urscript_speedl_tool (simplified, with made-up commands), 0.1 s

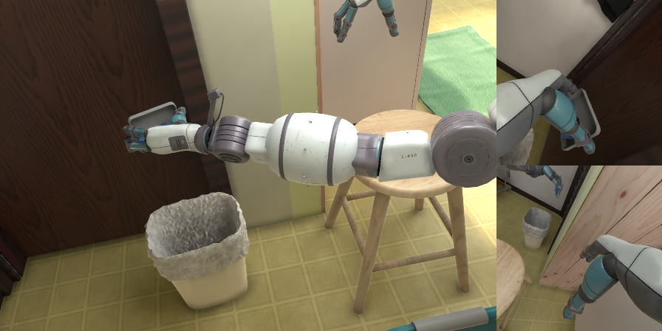R 243 619 1128, 0 100 0, -100 0 9, 119, tips 21 -14 152, 30 130 154, 6 130 155. L -318 638 855, -45 26 85, 88 1 47, 119, tips 21 12 152, 30 -127 154, 6 -126 155. Camera 1281, -10 69 72, 99 14 0

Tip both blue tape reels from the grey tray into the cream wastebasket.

right: speedl(in_tool([0.001, 0.000, 0.000, 0.00, 0.00, 0.00]), a=5)
right: rq_move(0)
right: set_thumb([0.000, 0.000, 0.000])
right: set_index([0.000, 0.000, 0.000])
right: set_middle([0.000, 0.000, 0.000])
left: speedl(in_tool([-0.001, 0.005, -0.010, -0.02, 0.25, 0.00]), a=5)
left: rq_move(34)
left: set_thumb([0.000, 0.000, 0.000])
left: set_index([0.000, 0.000, 0.000])
left: set_middle([0.000, 0.000, 0.000])
